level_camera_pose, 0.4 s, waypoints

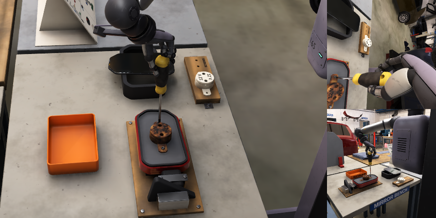R 37 737 966, 23 95 -20, 60 3 80, 26, tips 12 17 104, 19 55 105, 5 56 104, -8 36 46. Base. Camera 969, 4 67 74, 100 -6 0
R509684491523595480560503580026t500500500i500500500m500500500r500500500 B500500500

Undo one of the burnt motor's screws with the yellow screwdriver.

R509685491527595513453501588011t503528491i499488496m499489497 B499500500
